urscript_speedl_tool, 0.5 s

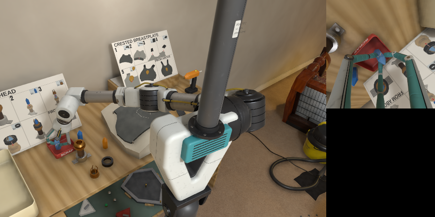R -453 950 948, -36 91 22, -79 -42 44, 21, tips 0 -18 199, 15 8 199, -15 8 200. Camera 1800, 4 60 80, 100 -7 0

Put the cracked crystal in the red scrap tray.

speedl(in_tool([0.000, 0.000, 0.001, 0.00, 0.00, 0.00]), a=5)
rq_move(204)
set_thumb([0.000, -0.025, 0.003])
set_index([0.031, 0.015, 0.003])
set_middle([-0.031, 0.017, 0.003])
